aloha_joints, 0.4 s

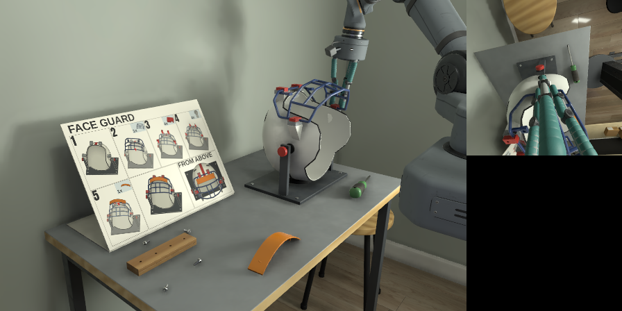R joints 60 -24 41 66 -18 81 -2, 535 -395 245, 12 1 -99, -85 -51 -11, 24. Torso joints 718. Camera -15 760 472, 62 -72 -31, -76 -65 0
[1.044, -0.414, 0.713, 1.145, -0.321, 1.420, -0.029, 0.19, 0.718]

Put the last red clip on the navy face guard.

[1.043, -0.414, 0.712, 1.145, -0.322, 1.419, -0.029, 0.31, 0.718]
